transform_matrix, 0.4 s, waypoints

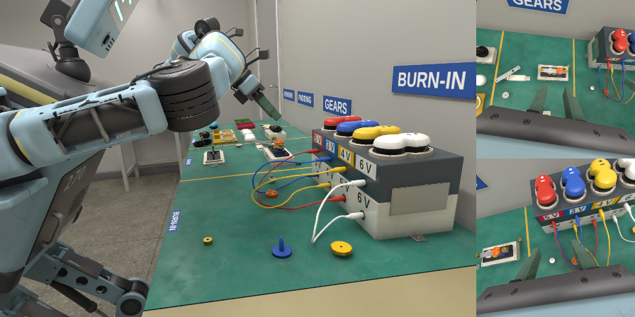R 611 56 220, 63 -2 -78, -1 -100 1, 60. L 569 353 316, 53 -9 -84, -16 -99 0, 31. Base. Camera 448 -706 333, 7 96 -29, 99 -10 -8
right matrix: 0.776 -0.013 0.630 0.611 -0.002 -1.000 -0.019 0.056 0.630 0.013 -0.776 0.220; gripper: 0.060
left matrix: 0.832 -0.164 0.530 0.569 -0.139 -0.986 -0.088 0.353 0.537 0.000 -0.843 0.316; gripper: 0.031
base: 0.000 0.000 0.000

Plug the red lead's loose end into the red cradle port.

right matrix: 0.776 -0.013 0.630 0.609 -0.002 -1.000 -0.019 0.056 0.630 0.013 -0.776 0.221
